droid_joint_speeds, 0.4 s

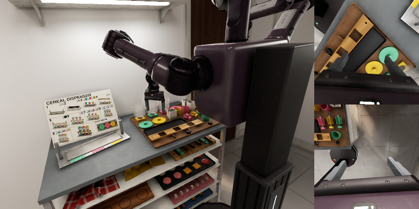R joints 7 143 -7 103 -76 51 99, 365 -466 1204, 0 0 -100, 7 -100 0, 110. L joints 118 29 -126 105 -63 18 108, 472 140 967, 0 0 -100, 81 59 0, 98. Torso joints 746. Base. Camera -351 521 1355, 84 -40 -36, -46 -88 -8

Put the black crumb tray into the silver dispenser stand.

[0.03, 0.02, -0.03, -0.02, -0.02, 0.03, -0.06, 0.00, -0.15, -0.01, -0.01, -0.07, 0.04, -0.11, -0.77, 0.11, 0.001, 0.000, 0.000, 0.000]
